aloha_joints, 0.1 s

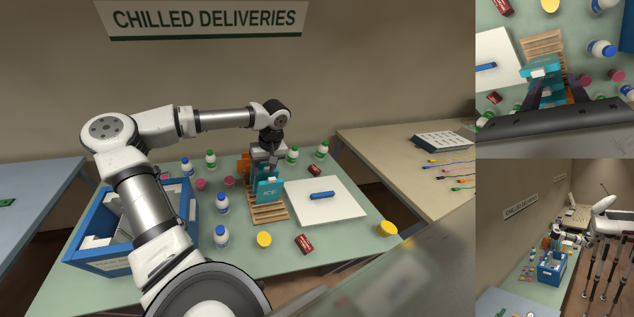R joints -21 109 85 118 71 87 96, 561 -267 227, 0 2 -100, 21 98 2, 50. Torso joints 605. Base. Camera 246 -32 660, 66 -28 -70, -39 -92 0
[-0.369, 1.897, 1.476, 2.051, 1.234, 1.523, 1.669, 0.45, 0.605, 0.000, 0.000, 0.000]

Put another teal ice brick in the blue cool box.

[-0.289, 1.890, 1.508, 2.016, 1.253, 1.503, 1.632, 0.45, 0.605, 0.000, 0.000, 0.000]
